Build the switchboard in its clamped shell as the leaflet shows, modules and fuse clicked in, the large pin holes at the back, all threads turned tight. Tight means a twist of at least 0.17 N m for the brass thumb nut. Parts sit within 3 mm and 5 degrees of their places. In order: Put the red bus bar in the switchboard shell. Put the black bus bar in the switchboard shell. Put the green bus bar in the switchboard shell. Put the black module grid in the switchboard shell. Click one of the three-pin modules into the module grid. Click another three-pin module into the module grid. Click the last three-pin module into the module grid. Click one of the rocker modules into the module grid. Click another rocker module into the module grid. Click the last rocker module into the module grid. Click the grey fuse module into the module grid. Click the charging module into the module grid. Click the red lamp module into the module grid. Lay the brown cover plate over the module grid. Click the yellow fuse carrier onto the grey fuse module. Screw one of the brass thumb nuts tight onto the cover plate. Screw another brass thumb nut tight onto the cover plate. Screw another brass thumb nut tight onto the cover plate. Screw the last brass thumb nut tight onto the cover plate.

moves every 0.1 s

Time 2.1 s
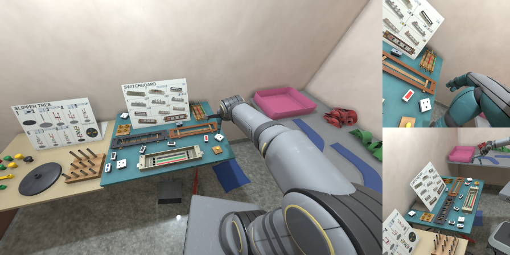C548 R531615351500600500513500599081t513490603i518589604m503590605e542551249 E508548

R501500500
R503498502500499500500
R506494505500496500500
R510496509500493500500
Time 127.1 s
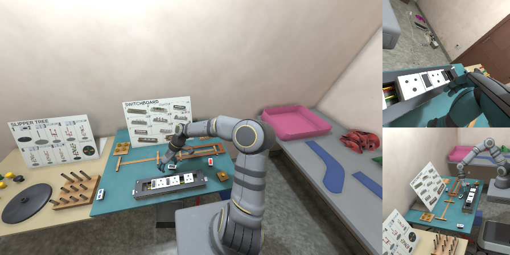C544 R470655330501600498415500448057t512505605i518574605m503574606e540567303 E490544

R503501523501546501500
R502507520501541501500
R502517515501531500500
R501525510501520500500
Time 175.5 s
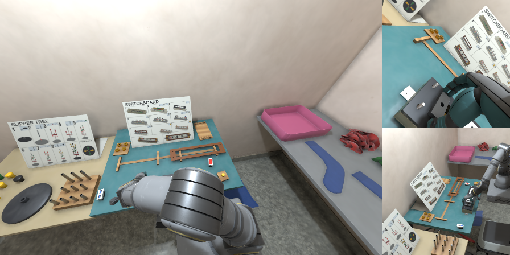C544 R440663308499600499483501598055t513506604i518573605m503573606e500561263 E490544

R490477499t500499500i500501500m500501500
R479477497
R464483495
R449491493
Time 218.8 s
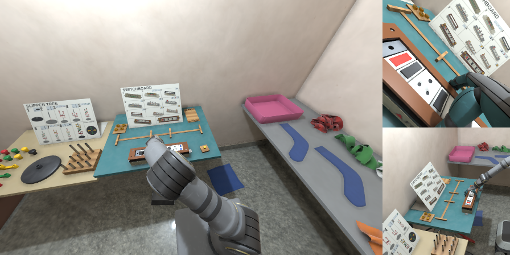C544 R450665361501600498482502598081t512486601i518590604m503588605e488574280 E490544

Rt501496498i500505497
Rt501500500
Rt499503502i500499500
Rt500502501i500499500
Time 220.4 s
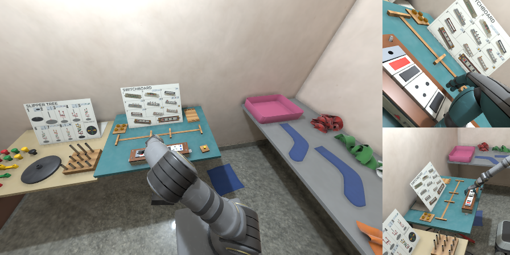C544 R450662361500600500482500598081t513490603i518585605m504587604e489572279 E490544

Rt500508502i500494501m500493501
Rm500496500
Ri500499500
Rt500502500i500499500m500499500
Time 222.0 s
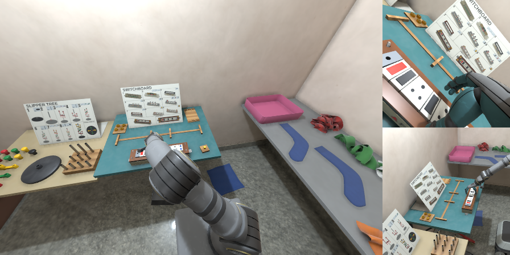C544 R450657361500600500482500598068t513499604i518580605m503579605e490570278 E490544

R501488500
hold
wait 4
Rt500498500i501503500m500502500
Rt500495500i501505500m501505500
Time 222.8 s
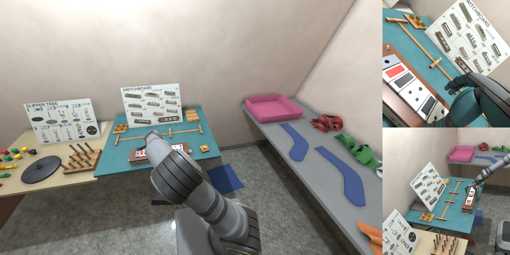C544 R450655361500600500482500598069t513499604i518580605m503580605e492569277 E490544

Rt500492500i502505500m502508501
Ri502506499m502508500
Rt500495499i501505499m501506500
hold
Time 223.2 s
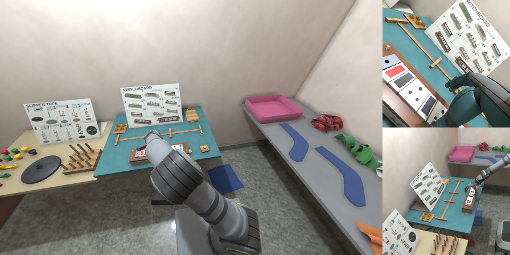C544 R450655361500600500482500598081t513491604i520588605m505588605e492569277 E490544

hold
hold
R511497504500497500500t500510501i500495501m500495500
R523495508500493500500t500516501i500489501m500489500
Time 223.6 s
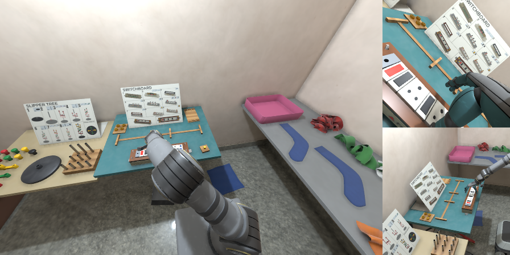C544 R451655361500600500480500598080t513494604i520586605m505587605e492569277 E490544

R540492513500489501500t500515501i500488501m500488500
R552490516499485501500t500512500i500488500m500488500
R561488519499483500500t500513500i500489500m500488500
R565485521500481500500t500514500i500489500m500488500e561484521
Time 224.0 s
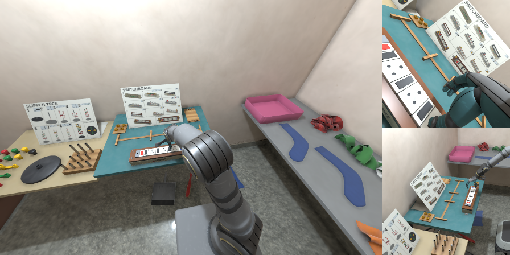C544 R468652367500600499463501593048t513511605i520571606m505572605e507562285 E490544

R568485521501481500500t500507500i500489500m500488500e557489516
R570488520501480500500t500504500i500489500m500489500e553494514
R571496517500480500500t500503500i500495500m500495500
R571504513500480500500i500496500m500496500
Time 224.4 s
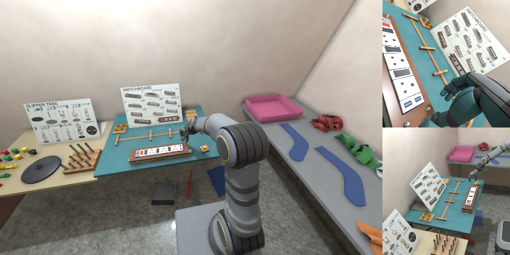C544 R491649373500600499443501582031t513518605i520561606m505561606e525559290 E490544

R569516508500481501500t500499500m500499500
R566526502500482501500t500503499i500496499m500496499
R560531499501484500500t500502500i500499500m500499500
R551531497501487500500t500504499i500498499m500498499
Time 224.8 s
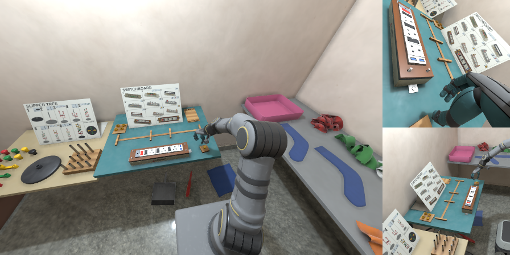C544 R513657374500600500428500569026t513520604i520558605m505558605e539562296 E490544

R535528497500491500500t500507499i500497499m500497499
R521524498500495500500t500499500i500501500m500501500
R509516499t500498501m500501501
Rm500502501
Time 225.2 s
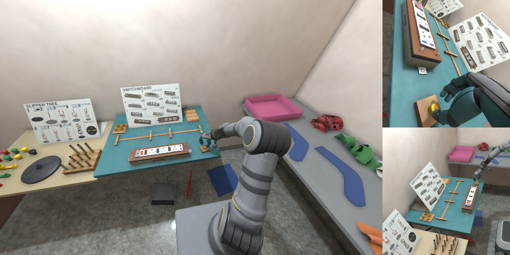C544 R520665373499600500424500564025t513521604i520558605m505558605e545566300 E490544

hold
hold
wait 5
R500507501500499500500t500501500i500499500m500499500
R500514501
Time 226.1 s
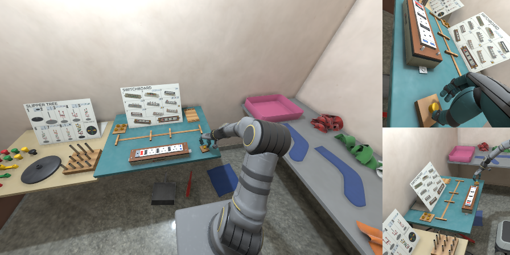C544 R520666373500600500423500564026t513520605i520559605m505558605e546567301 E490544

R500517501
R500515501t500504500i500498500m500497500
R500509500t500506500i500496500m500495500
Ri500496500m500495500
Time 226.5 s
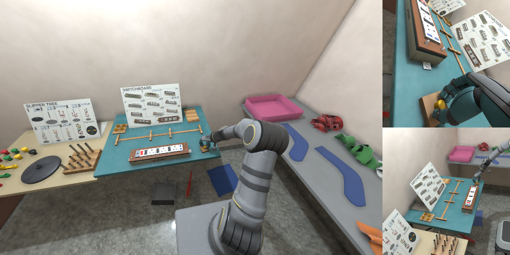C544 R520671374500600500423500564021t513523605i520556605m505556605e548569303 E490544

Rt500506500i500496500m500495500
Rt500505500i500496500m500495500
Rt500505500i500496500m500495500
Rt500501499i500495500m500499499
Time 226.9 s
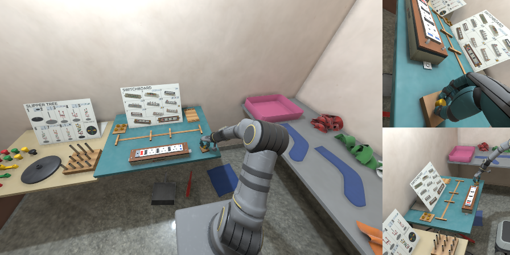C544 R520671374500600500423500564011t513528605i520552605m505551606e548569303 E490544

Ri500495500m500500499
Rt500509497i500498499m500495498
Rt501517495i499496498m500492497
R500498500
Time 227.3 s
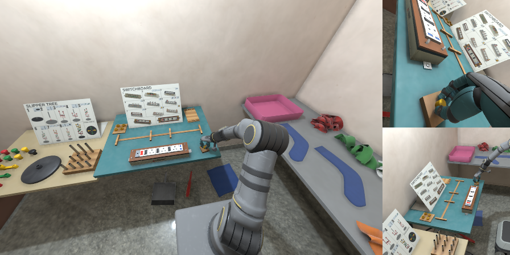C544 R520671374500600500423500564009t513529604i520550605m505550605e548569303 E490544

R500488500i499494498
R499475500m499492497
R496464500
R490459500
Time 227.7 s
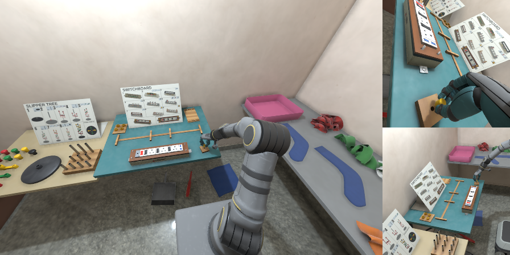C544 R519664373500600500423500564008t513530605i520551605m505550606e545566300 E490544

R479458499499499500500
R467458499
R452460497
R440464494500499500500
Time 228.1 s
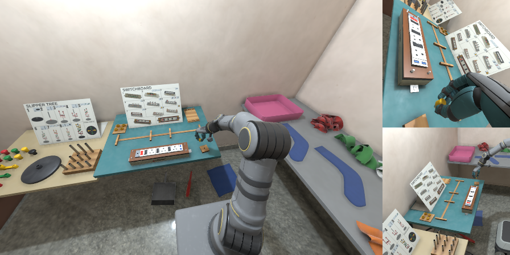C544 R509650373500600500423500563008t513530605i520551605m505550606e538561294 E490544

R430475491
R425487488
R423499486
R422505485
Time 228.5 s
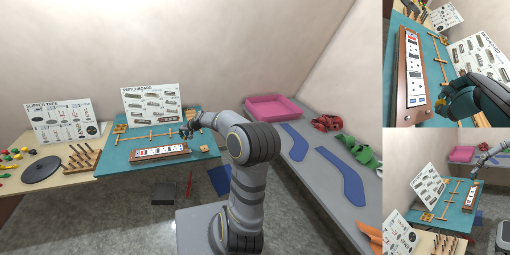C544 R485644369500600500422501563008t513530605i520551605m505550606e530559291 E490544

R422508484500501501500
R422508484t502514495i498493497m500491495
R422508483t502516494i498492497m500490495
R423508484t502518493i498491497m500489495
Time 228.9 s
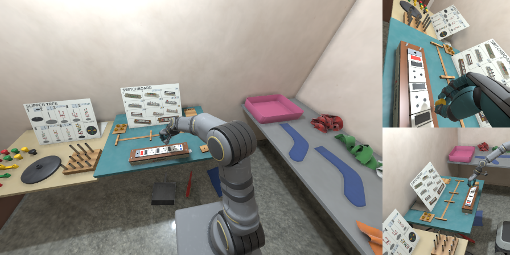C544 R458647364500600499423501563008t514530605i520551605m505550605e519562293 E490544

R423508483t502519493m499489495
R423508484
R426508484501501500500
R432509486
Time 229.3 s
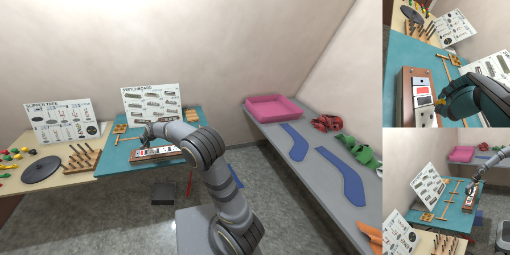C544 R432650358500600499423501564008t514530605i520551605m505550606e503568293 E490544

R450512489
R469514493
R487512497
R496506500500500501500t500515494i498492497m500490495
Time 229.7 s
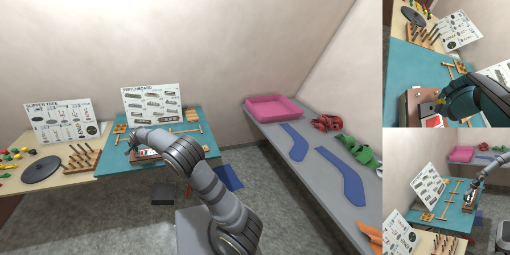C544 R419654355501600500423501564008t514530605i520551605m505550606e494575293 E490544

Rt500512496i499493498m500492496
hold
hold
R501500500t499513495
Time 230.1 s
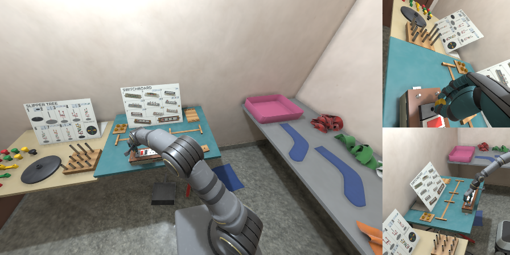C544 R418655355500600500423500564008t514530605i520550605m505550605e493575293 E490544

R501501500
R502506501
R503511501
R503515501
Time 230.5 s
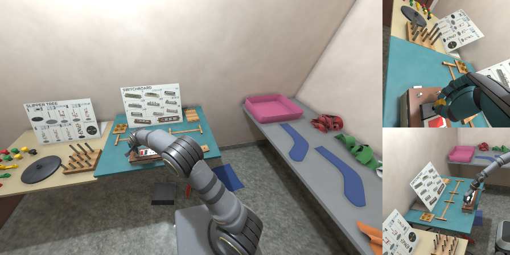C544 R418657355500600500423500564008t513529605i520550605m505550605e493576293 E490544

R503515500
R502514500
R502515500t501515495i498494497m500491496
Rt501517494i498493497m500490495
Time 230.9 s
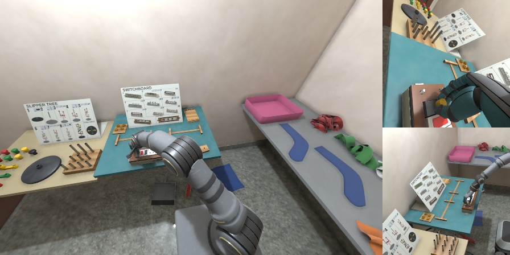C544 R418660356499600500423499564008t513529604i520550605m505549605e492577295 E490544

Rt502519493i498492497
R501501500
R501496499
R501495500m499489495
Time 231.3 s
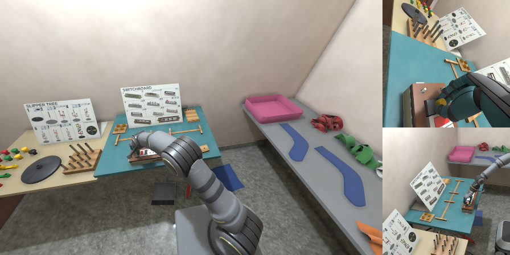C544 R419661355500600500423500564008t513530604i520550605m506550605e493577294 E490544

hold
hold
hold
R501497500t500509497i499496498m499494497
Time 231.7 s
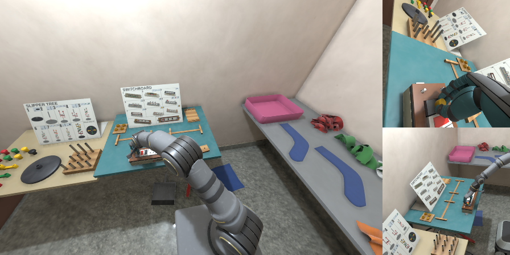C544 R419660355500600500423500564008t513530604i520550605m506550606e493577294 E490544

Rt500499500i500499500m500499500
Ri500501500m500501500
Rt500499500i500502500m500502500
Rt500499500i500502500m500503500
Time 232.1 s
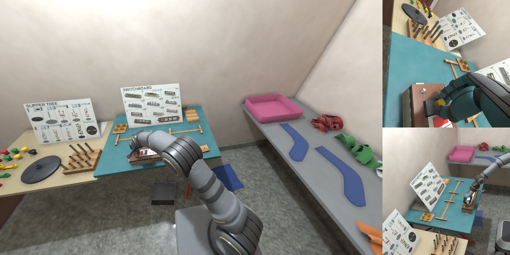C544 R419660355500600500423500564012t513528605i520552605m506552606e493577294 E490544

Rt500498500i500503500m500503500
Rt500494500i500505500m500505500
Ri500503500
Rt500496500
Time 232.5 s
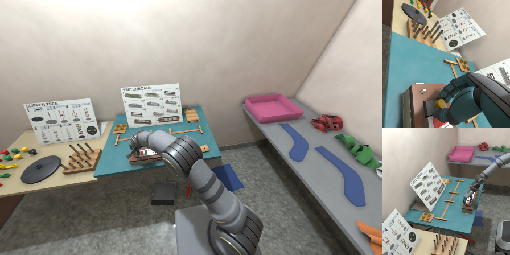C544 R419660355500600500423500564022t513522605i520556605m506557606e493577294 E490544

hold
hold
Rm500499500
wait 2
R502493501
R506481502
R516473506500501500500
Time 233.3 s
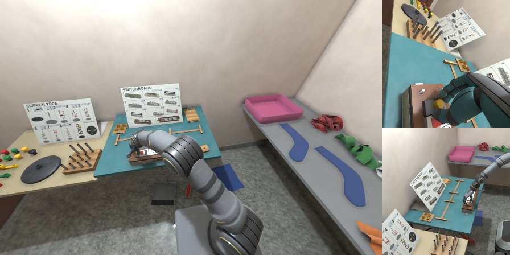C544 R419658355500600500423500564022t513522605i520556605m506556606e494576294 E490544

R529472511
R545476517500502500500
R558479522500502500500
R566481525500503500500e537479501
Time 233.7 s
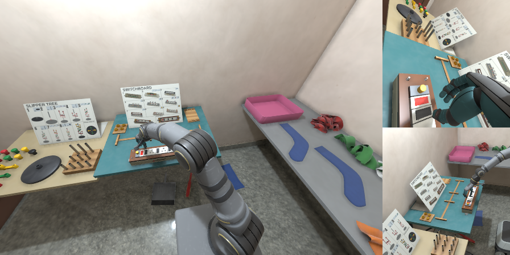C544 R432649360500600500424500566022t513522605i520556605m506556606e503569294 E490544

R570482526499503500500e538482501
R571482527499503500500e537485500
R572482527
R570482526500502500500
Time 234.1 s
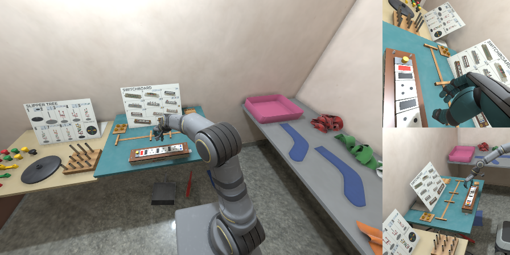C544 R456643369499600500427500568022t513522605i520556605m506556606e516563294 E490544

R567482525500502500500
R557485521500502499500
R544489516500502499500
R528493511
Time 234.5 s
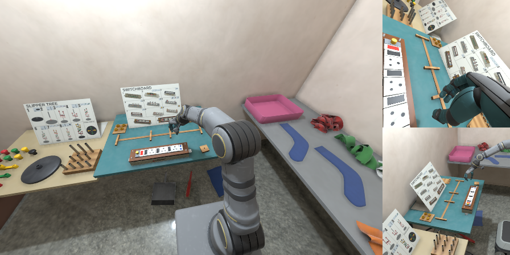C544 R475638377500600500428500570022t513522605i520556605m506556606e524561294 E490544

R515496506
hold
hold
hold
hold
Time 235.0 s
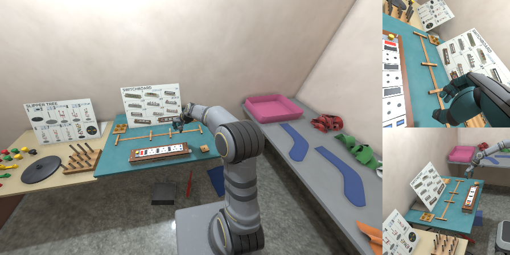C544 R479637378500600500429500570022t513522605i520556605m506556606e525561294 E490544

B500501500
B501505500
B503512500
B505519500
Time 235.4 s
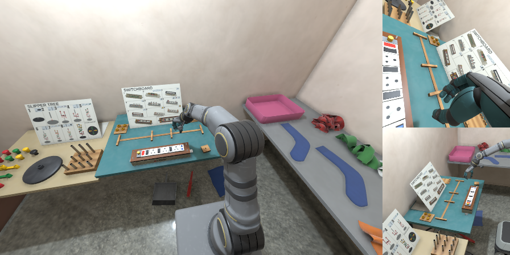C544 R479637378500600500429500570022t513522605i520556605m506556606e526561294 E490544

B506525500
B507530500
B508536500
B510542500
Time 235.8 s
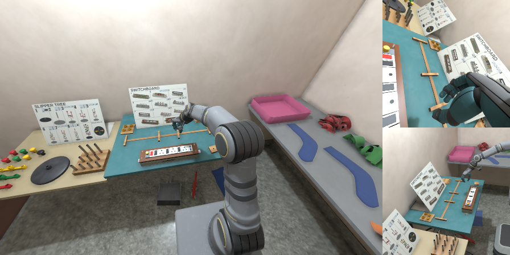C544 R479637378500600500429500570022t513522605i520556605m506556606e527561294 E490544

B511547500
B512552500
B513556500
B514560500
